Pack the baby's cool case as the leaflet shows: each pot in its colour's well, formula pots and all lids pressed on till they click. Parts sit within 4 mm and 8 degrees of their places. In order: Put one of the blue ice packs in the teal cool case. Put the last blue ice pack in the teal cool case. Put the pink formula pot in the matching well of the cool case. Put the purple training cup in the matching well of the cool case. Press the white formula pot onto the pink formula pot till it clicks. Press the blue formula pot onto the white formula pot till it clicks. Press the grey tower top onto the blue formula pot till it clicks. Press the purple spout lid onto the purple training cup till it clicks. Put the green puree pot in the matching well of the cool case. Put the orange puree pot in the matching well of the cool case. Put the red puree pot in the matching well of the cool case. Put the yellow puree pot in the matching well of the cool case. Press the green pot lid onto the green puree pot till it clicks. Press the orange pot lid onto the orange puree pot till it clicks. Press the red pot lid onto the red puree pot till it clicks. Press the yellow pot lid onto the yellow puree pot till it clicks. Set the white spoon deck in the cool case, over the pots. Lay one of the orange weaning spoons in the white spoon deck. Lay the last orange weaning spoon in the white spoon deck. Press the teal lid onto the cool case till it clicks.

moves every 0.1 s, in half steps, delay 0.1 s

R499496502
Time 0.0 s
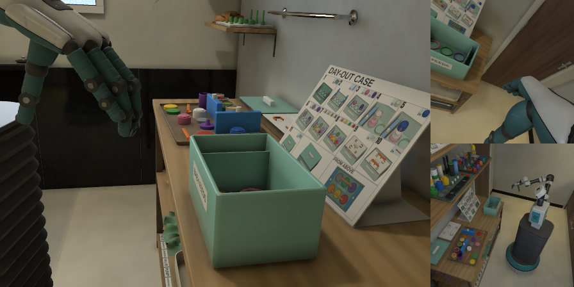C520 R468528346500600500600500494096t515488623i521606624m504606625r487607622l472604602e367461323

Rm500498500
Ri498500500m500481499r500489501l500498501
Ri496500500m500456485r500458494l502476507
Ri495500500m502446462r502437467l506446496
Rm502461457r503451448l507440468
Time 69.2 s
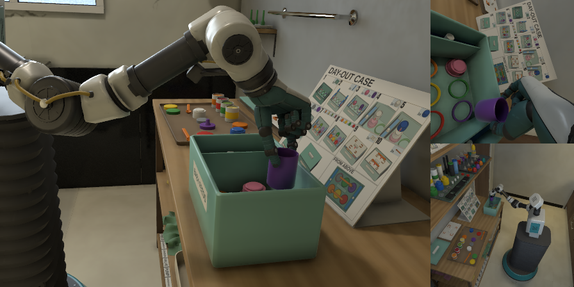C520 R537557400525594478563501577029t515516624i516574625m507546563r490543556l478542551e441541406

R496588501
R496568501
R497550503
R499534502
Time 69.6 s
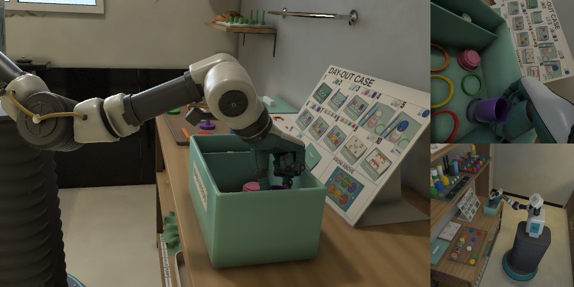C520 R537577399525594478563501577029t515516624i516574625m507546563r490543556l478542551e436548406

R498526501
R496514501
hold
hold
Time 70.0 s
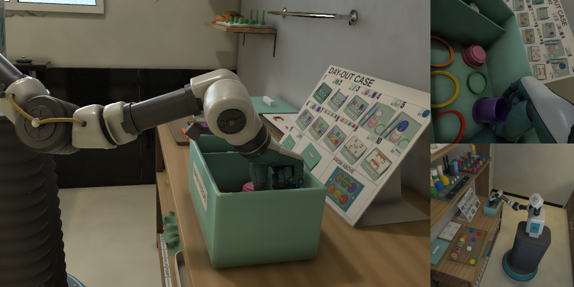C520 R537582400525594478563501577029t515516624i516574625m507546563r490543556l478542551e435550406

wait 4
R498494501
hold
hold
R496496501
Rt501514498i501486498
Rt500505500i500495500
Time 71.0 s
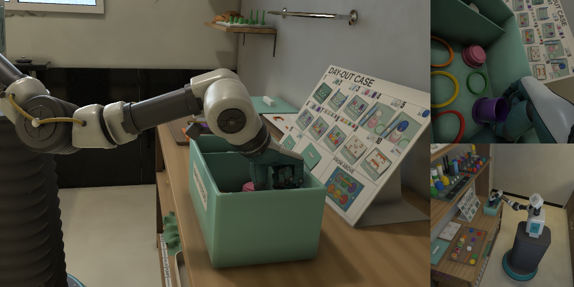C520 R537582399525594478563501577029t515516624i516574625m507546563r490543556l478542551e435550406

Rt500499500i500501500
Rt500497500i500503500
Rt500495500i500505500
Rt500495500i500507500m500499505r500498504l501498502
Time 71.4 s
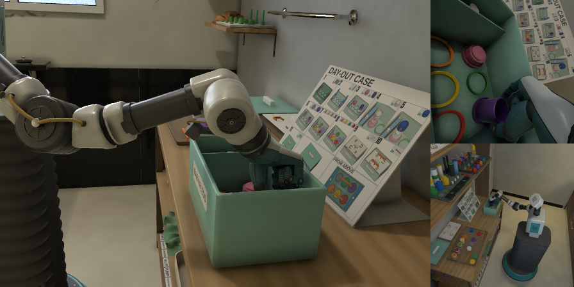C520 R537582399525594478563501577033t515513624i515577626m507546563r490543556l478542551e435550406

Rt500498500i500505500m500499506r500499504l500499503
Rm500500506r500498507l500498505
Rm500500506
Rm500499505r500500503l500500502
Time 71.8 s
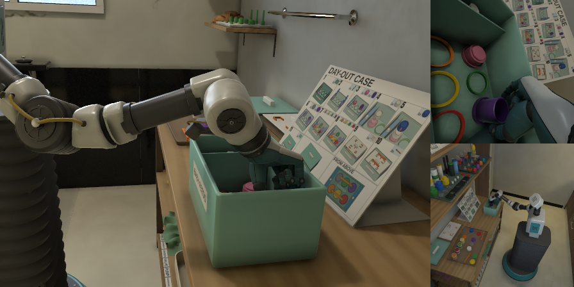C520 R537582399525594478563501577038t515510624i515583626m507545569r490541562l478540555e435550406

Rm500499504r500500502l501500502
Rr500500502
Rl500500502
R497492503r500500501
R492468510r500500501l500500501
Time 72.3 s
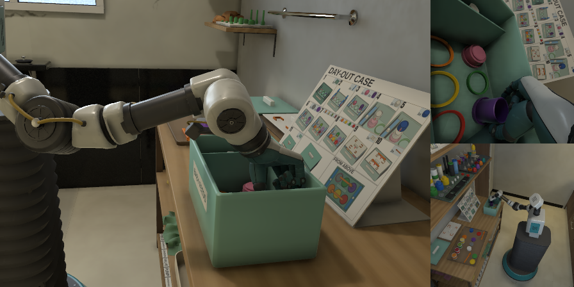C520 R537582399525594478563501577038t515510624i515583626m507544574r490540565l478540558e435550406

R485442521502504501500
R470432543510512506500
R459438563518520512500t500499500i500501500
R453446579523522514500
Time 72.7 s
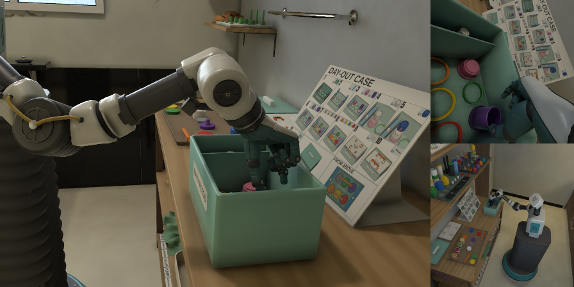C520 R533572406522596482567499574038t515510624i515583626m507544574r490540566l478540559e434551406

R454448587525524516500
R457452593525526516500
R460454596526526518500t500499500i500501500
R466462596526526518500
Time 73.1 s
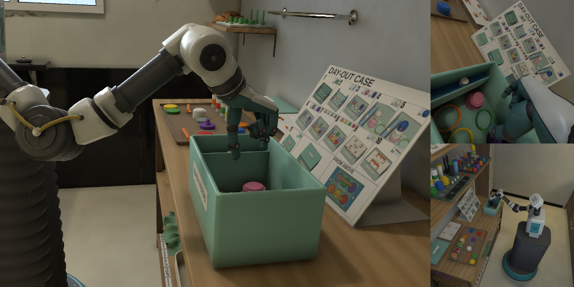C520 R524562424509599496580495560039t515510624i515584626m507544574r490540566l478540559e433555410

R474468594525526516500t500499500i500501500
R481474597525526516500t500499500
R487480595525524516500t500499500i500501500
R493486595525526516500t500499500
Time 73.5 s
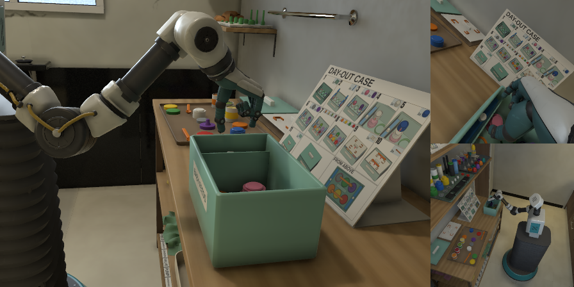C520 R519557445499599514590495543040t515509624i515585626m507544574r490540566l478540559e435558422

R498498590525526516500t500499500i500501500
R502518574522520513500
R503536555515516510500
R500550531508508506500
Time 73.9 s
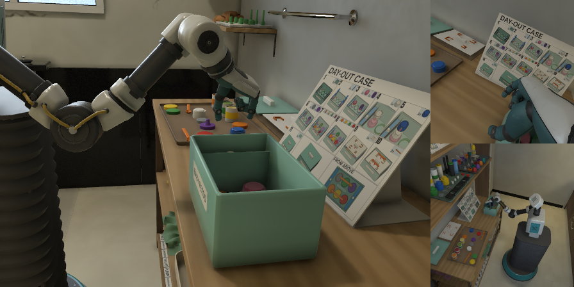C520 R519559462492595531596499527042t515508624i515586626m507544574r490540566l478540559e435559436

R500550515
R497534505
hold
R498498501
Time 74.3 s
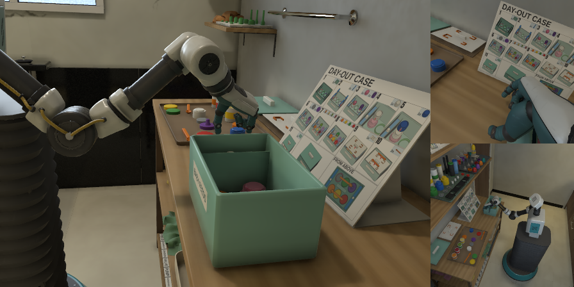C520 R519567465491594533597500525042t515508624i515586626m507544574r490540566l478540559e432563439

R498496501
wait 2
B501502503
B503508513
B505518528
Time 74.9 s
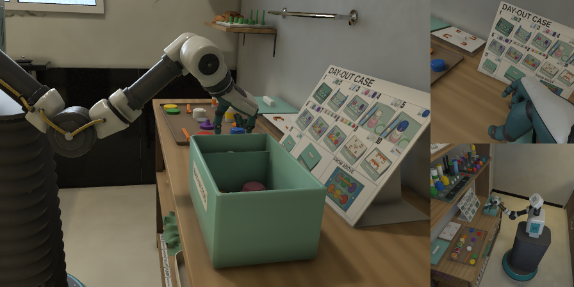C520 R519567466491594533597500525042t515508624i515586626m507544574r490540566l478540559e432563440

B507527543
B510536556
B511542564
B512546571
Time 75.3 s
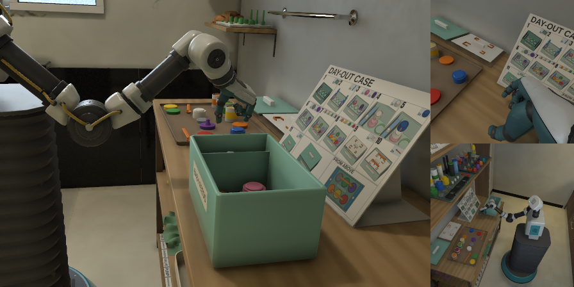C520 R520567496488594532593500536042t515508624i515586626m507544574r490540566l478540559e436563461

B512547574
B512547575
B511545571
B511541565
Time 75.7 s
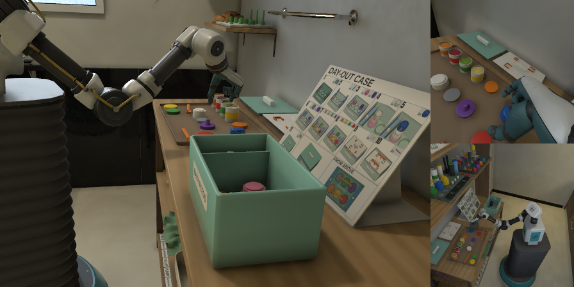C520 R512568551481594528583500555042t515508624i515586626m507544574r490540566l478540559e437563498

B509535554
B507527542
B505517527
B503508513
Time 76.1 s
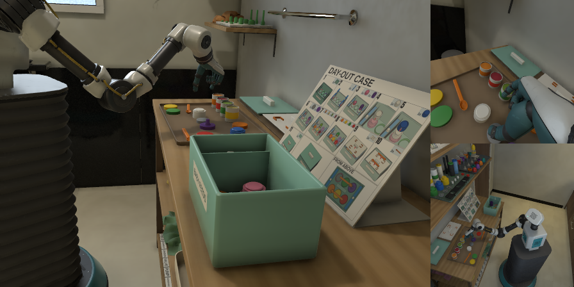C520 R498567589477594525574500567042t515508624i515586626m507544574r490540566l478540559e433563526

hold
hold
hold
hold
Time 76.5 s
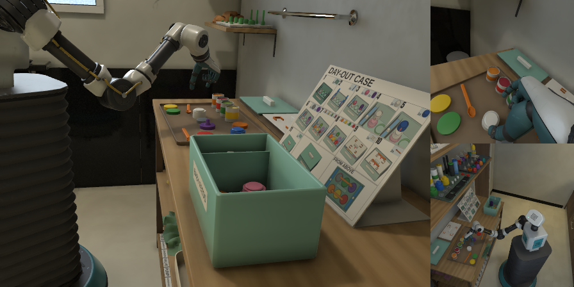C520 R495567596476594524572500570042t515508624i515586626m507544574r490540566l478540559e432563530

hold
R497522505
R498550507
R498574507
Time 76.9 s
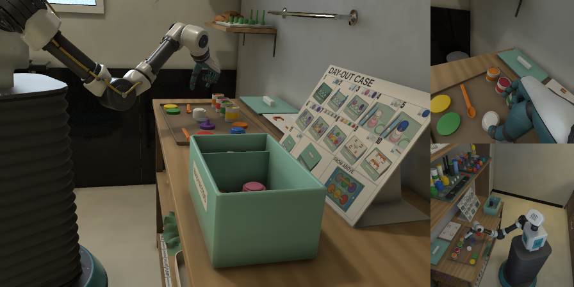C520 R495569597476594524572500570042t515508624i515586626m507544574r490540566l478540559e431564530

R497580505
R496570501
R496556499
R496540499
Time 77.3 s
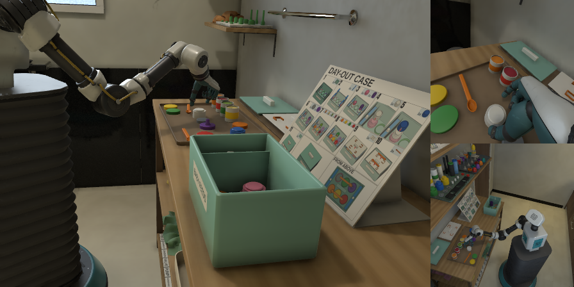C520 R495585598476594524572501570042t515508624i515586626m507544574r490540566l478540559e427568528

R496528501
R498512501
hold
hold
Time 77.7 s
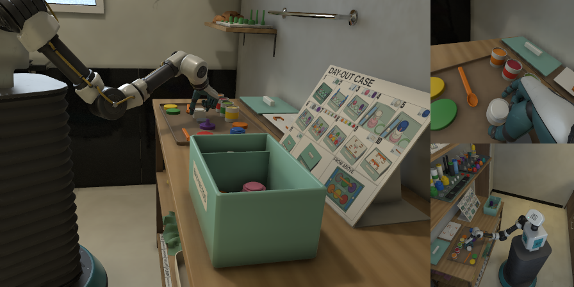C520 R495592598476594524572500570042t515508624i515586626m507544574r490540566l478540559e425570527

Rt500505500i500495500
Rt500512500i500489500
Ri500489500
Rt500510500i500489500
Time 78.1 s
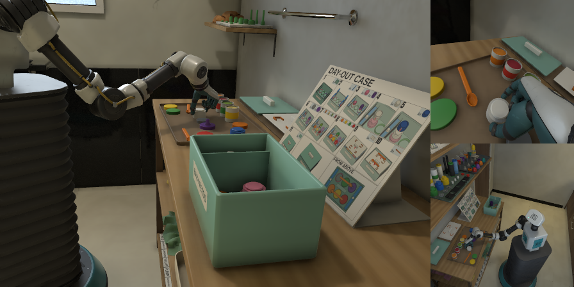C520 R495592598476594524572500570031t515515625i515578626m507544574r490540566l478540559e425570527

Rt500500499i500496499
Rt500506499i501490498m500500498r500500498l501500499
Rt501514498i502485497m500500497r500500497l501500497
Rt501518497i502485497m500500497
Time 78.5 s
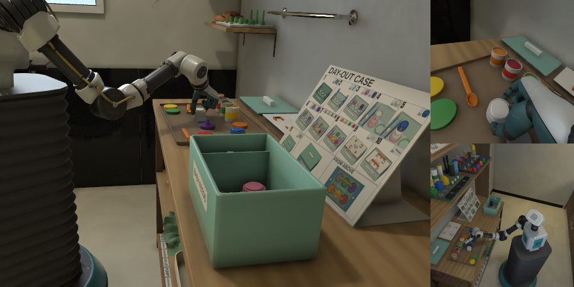C520 R495592598476594524572500570029t515515624i515575625m507544573r490540565l479540558e425570527

Rt502520497i502483497m500500497r500500497l500500498
Rt501519497m500500497r500500497l500500498
Rm500500497r500500497l500500498
Ri502482496m500500497r500500497l501501498
Rm500500497r500500497l500501498
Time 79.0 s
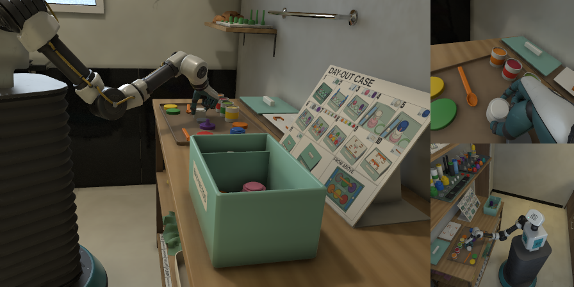C520 R495592598476594524572500570028t515516624i515575625m507544568r490540561l479540555e425570527

hold
R498482501t502518497m500500497r500501498l500500498
R499468498
R510456483500506500500
